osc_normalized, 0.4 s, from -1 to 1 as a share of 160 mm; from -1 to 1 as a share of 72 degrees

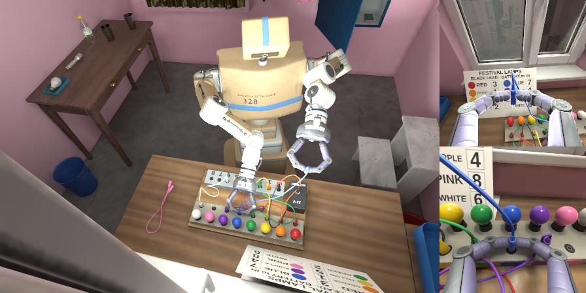R 658 -164 67, 83 -29 -47, -32 -95 2, 5, tips 0 -12 128, 0 9 129. L 686 39 402, 88 -30 -37, -32 -95 1, 5, tips 0 12 130, 0 -10 131. Base. Camera 1060 -150 1048, -60 -6 -80, 3 99 -10

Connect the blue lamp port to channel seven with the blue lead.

[-0.003, 0.001, -0.058, 0.000, 0.000, 0.000, 1.00, 0.000, 0.000, 0.000, 0.000, 0.000, 0.000, 0.000, 0.001, -0.001, 0.000, 0.000, 0.000, 1.00, 0.000, 0.000, 0.000, 0.000, 0.000, 0.000, 0.000, 0.000, 0.000]
